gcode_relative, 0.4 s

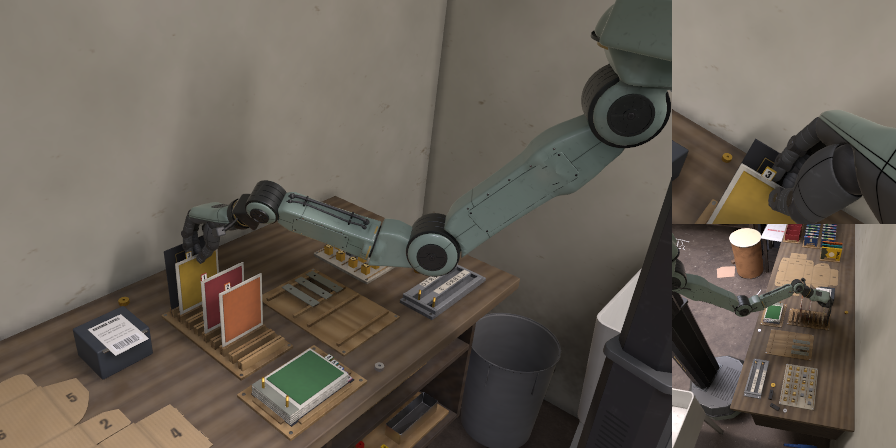R 703 494 171, 26 19 -95, 93 20 30, 7, tips 19 43 149, 31 69 150, 8 69 150, -13 48 80. Base. Camera -426 928 899, 71 -51 -48, -57 -82 3

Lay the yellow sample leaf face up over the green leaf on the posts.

G91 G1 X-0.1 Y0.3 Z-8.7 A0.0 B0.0 C0.0 S7.7
